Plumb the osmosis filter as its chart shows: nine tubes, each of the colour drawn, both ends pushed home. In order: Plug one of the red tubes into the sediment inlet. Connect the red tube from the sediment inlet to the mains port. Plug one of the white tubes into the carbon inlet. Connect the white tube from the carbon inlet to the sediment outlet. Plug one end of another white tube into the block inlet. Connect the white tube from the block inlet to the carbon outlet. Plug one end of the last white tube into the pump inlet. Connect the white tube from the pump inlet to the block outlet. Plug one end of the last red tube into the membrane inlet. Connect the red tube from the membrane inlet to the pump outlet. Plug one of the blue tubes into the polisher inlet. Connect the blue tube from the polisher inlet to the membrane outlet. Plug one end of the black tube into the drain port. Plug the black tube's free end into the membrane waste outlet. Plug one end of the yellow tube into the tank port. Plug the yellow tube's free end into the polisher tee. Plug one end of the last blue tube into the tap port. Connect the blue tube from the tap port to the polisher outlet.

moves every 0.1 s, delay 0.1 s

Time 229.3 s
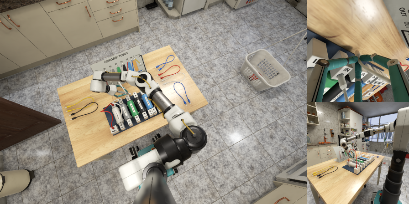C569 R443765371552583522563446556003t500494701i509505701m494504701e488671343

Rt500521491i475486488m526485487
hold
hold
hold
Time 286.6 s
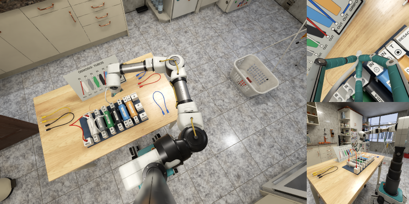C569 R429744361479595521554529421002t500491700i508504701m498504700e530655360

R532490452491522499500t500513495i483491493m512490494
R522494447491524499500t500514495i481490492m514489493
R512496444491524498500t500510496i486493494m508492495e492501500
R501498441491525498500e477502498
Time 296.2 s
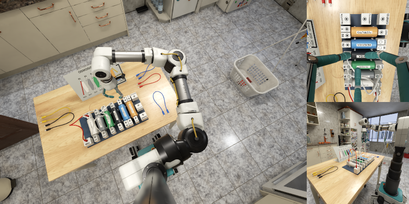C569 R441704343499600499495499400036t500475700i521512699m479512700e527646359

R535506572501482500500
R534511572501482500500
R533521568501482500500
R530531564501483500500
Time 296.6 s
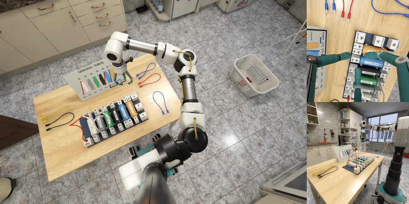C569 R453706368500600499516499401036t500475700i521512699m479512700e540647360

R527544556501484500500
R523554549501486500500
R519564539501488500500
R515570531501490500500
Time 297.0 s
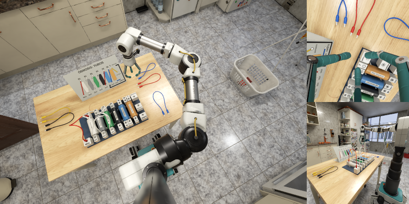C569 R462719388500600499534499406036t500475700i521512699m479512700e546653360

R511575522501492500500
R508577515501494500500
R505573509501496500500
R503565506
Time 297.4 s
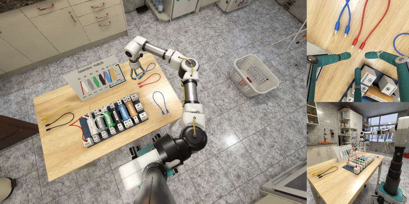C569 R467744397500600499544499410036t500475700i521512699m479512700e546664359

R502549503
R501535500
R500518499
hold
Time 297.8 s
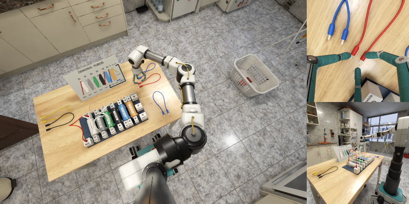C569 R468763399500600499545499411036t500475700i521512699m479512700e544673357

hold
hold
R499507499
R499515500
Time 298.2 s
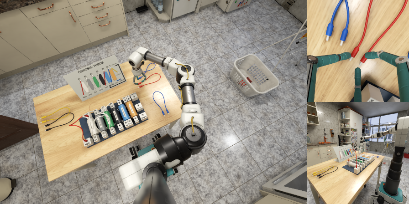C569 R468765399500600499545499411036t500475700i521512699m479512700e544674357

R498524500501501500500
R498526501
R498524500
R499519500
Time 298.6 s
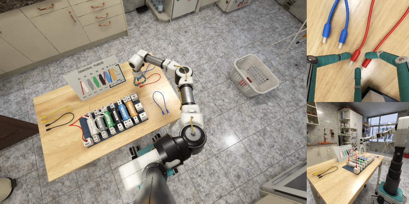C569 R467773400500600500544500410036t500475700i521512699m479512700e542677356

R499514499
R499508499
R500504498
R500501498
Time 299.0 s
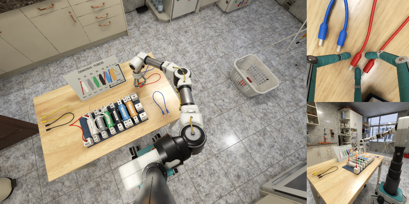C569 R467778400500600500544500410036t500476700i521512699m479512699e541680356

Rt500503500i498499500m502499500
Rt500505500i496498500m504498500
Rt500505500
Rt500505500i496498500m504498500
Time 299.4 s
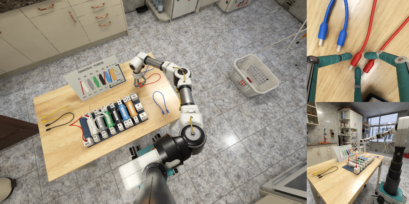C569 R467778400500600500544500410031t500479700i519511699m481511699e541680356

Rt500505500i496498500m504498500
Rt500505500i496498500m504498500
Rt500505500i496498500m504498500
Rt500506500i496498500m504497500
